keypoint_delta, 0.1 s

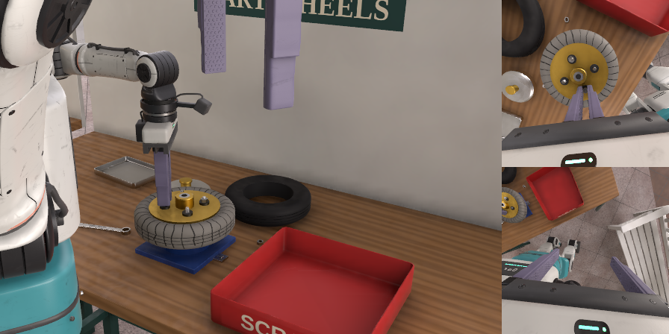R -6 128 523, 0 100 0, 44 0 -90, 128. L -167 499 1024, 0 100 1, -1 1 -100, 12. Base. Camera 620, 0 39 92, 100 -1 0

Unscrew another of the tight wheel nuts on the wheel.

R500500499 L499500499509501514490501486 B500500500
